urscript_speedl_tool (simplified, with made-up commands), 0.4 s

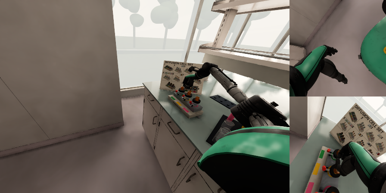R 333 336 661, -11 99 -2, -18 0 98, 0, tips 17 40 106, 19 51 107, 6 44 71, -10 40 63, -21 39 57. L -310 920 -184, -7 98 -20, 47 -14 -87, 96, tips 15 12 123, 21 -106 124, 4 -106 125, -13 -107 122, -28 -104 102. Base. Head -32 28. Camera 1338, 3 55 84, 100 -5 0

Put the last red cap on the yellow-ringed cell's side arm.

right: speedl(in_tool([0.033, -0.055, 0.018, 0.06, -0.16, -0.70]), a=5)
right: rq_move(254)
right: set_thumb([0.000, 0.000, 0.000])
right: set_index([0.000, 0.000, 0.000])
right: set_middle([0.000, 0.000, -0.005])
right: set_ring([0.000, 0.001, -0.003])
right: set_little([-0.002, 0.002, -0.002])
left: speedl(in_tool([0.000, 0.000, 0.000, 0.00, 0.00, 0.00]), a=5)
left: rq_move(0)
left: set_thumb([0.000, 0.000, 0.000])
left: set_index([0.000, 0.000, 0.000])
left: set_middle([0.000, 0.000, 0.000])
left: set_ring([0.000, 0.000, 0.000])
left: set_little([0.000, 0.000, 0.000])
set_base([0.000, 0.000, 0.000])
set_head([0.00, 0.00])
